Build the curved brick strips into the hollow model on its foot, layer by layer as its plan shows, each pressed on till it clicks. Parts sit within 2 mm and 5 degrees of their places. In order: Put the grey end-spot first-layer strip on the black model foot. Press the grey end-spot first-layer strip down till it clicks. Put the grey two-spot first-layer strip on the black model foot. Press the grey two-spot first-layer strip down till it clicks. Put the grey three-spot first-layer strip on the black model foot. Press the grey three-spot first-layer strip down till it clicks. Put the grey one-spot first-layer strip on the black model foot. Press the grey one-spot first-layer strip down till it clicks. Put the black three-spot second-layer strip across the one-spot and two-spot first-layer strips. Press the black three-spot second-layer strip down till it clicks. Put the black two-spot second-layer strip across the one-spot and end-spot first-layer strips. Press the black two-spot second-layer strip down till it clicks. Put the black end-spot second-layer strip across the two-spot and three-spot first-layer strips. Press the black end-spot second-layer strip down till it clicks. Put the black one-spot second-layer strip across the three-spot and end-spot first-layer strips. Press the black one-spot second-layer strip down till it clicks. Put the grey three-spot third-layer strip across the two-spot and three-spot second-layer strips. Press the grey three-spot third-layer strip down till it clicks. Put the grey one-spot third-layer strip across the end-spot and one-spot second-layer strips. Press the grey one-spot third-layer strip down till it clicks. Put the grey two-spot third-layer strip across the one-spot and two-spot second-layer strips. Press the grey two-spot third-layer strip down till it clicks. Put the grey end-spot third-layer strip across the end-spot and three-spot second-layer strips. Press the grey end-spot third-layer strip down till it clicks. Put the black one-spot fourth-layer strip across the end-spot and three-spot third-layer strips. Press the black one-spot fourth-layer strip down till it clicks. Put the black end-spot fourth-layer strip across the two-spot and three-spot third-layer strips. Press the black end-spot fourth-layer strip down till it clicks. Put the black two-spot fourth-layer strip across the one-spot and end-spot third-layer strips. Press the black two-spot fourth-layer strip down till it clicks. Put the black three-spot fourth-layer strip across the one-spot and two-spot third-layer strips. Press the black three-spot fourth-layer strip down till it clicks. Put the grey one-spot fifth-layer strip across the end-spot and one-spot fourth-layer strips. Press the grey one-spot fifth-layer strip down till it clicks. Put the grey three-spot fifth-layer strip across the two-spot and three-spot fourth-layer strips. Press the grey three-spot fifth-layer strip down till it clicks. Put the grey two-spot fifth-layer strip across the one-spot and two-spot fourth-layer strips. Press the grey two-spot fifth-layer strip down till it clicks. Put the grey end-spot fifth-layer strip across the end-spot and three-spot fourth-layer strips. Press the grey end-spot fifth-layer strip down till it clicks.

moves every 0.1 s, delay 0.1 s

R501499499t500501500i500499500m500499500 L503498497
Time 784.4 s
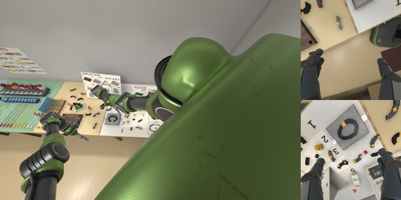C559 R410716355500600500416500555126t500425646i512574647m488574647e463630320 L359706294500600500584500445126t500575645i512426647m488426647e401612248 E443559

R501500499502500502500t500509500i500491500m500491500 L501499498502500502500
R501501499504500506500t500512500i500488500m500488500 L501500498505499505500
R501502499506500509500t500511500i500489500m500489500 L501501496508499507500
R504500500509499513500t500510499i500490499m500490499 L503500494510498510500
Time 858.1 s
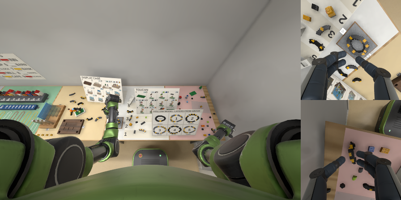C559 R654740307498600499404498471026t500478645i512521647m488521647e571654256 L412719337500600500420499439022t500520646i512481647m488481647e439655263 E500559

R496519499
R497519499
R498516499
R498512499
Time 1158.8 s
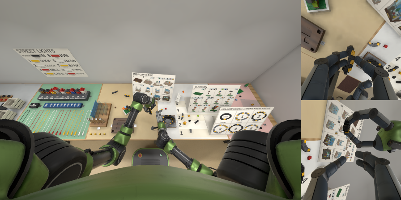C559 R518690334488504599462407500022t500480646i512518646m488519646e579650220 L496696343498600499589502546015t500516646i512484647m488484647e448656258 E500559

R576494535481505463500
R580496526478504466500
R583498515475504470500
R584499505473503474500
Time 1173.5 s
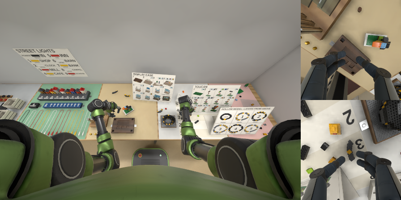C559 R579728344496600501406496533026t500478646i512521646m488521646e555654265 L420701336501600500577499564024t500521646i512480647m488480647e441657246 E500559

L484498501
L494499500
hold
hold
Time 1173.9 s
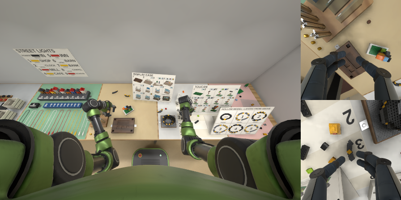C559 R579728344496600501406496533026t500478646i512521646m488521646e555654265 L413700337500600500568500573024t500521646i512480647m488480647e440657248 E500559

hold
hold
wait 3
R500507499
R500514499501501500500
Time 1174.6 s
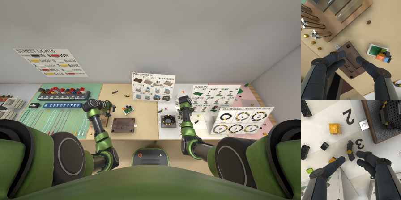C559 R579728344496600501406496533026t500478646i512521646m488521646e555654265 L413700337499600500568500573024t500521646i512480647m488480647e440657248 E500559

R500520499
R500519499
R501516499
R501512499
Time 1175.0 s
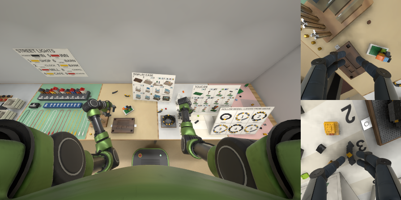C559 R579734344496600501406496534026t500478646i512521646m488521646e555654266 L413700337499600500568500573024t500521646i512480647m488480647e440657248 E500559

R500507499
hold
hold
hold
Rt500505500i500495500m500496500
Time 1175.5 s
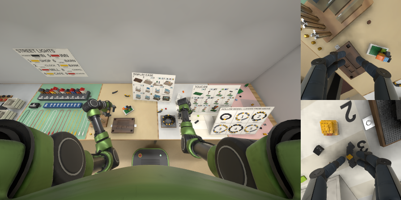C559 R579736344497600502406496534026t500477646i512521646m488521646e555654267 L413700337499600500568500573024t500521646i512480647m488480647e440657248 E500559

hold
Rt500505500m500496500
Rt500505500i500495500m500496500
Rt500505500i500495500m500496500
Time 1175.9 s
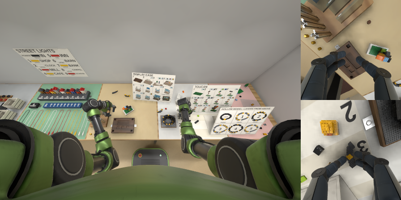C559 R579736344497600502406496534018t500481646i512516646m488517646e555654267 L413700337499600500568500573024t500521646i512480647m488480647e440657248 E500559

Rt500506500m500496500
R500501499t500501500i500495500m500501500
Rt500503499i500499500m500499500
Rt500506498i500497499m500496499
